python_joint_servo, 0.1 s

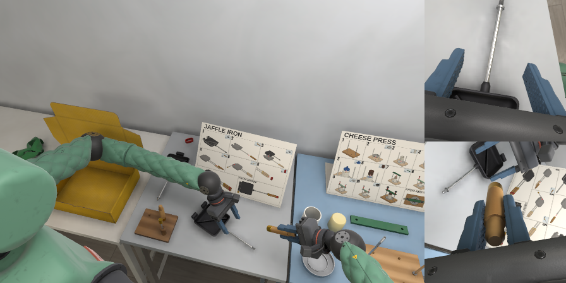R joints 55 92 -77 122 -42 45 -159, 543 -401 253, 13 81 -57, 33 51 80, 20. L joints 59 21 -87 107 -111 59 -16, 574 -208 91, -9 -52 -85, -99 17 0, 70. Torso joints 843. Base. Camera 45 -408 1136, 61 33 -72, 46 -89 -1
right.servo_j([0.966, 1.603, -1.350, 2.131, -0.732, 0.788, -2.776])
right.gripper.move(0.020)
left.servo_j([1.035, 0.364, -1.527, 1.874, -1.945, 1.035, -0.287])
left.gripper.move(0.070)
torso.move(0.843)
base.move(0.000, 0.000, 0.000)

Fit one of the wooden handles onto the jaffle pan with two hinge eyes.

right.gripper.move(0.000)
left.servo_j([1.032, 0.359, -1.529, 1.869, -1.948, 1.035, -0.286])
left.gripper.move(0.030)
